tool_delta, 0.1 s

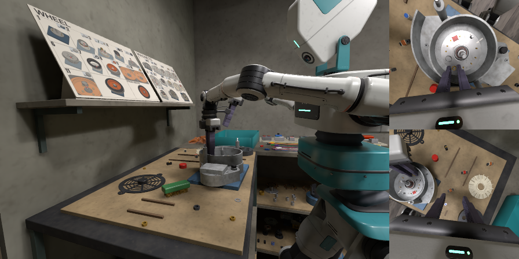R 169 91 1016, -37 93 2, 4 0 100, 54. L 66 211 811, 0 100 0, 28 0 -96, 19. Base. Camera 1153, 0 11 99, 100 3 0

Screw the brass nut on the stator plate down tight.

R500500500 L500500501500500443500 B500500500
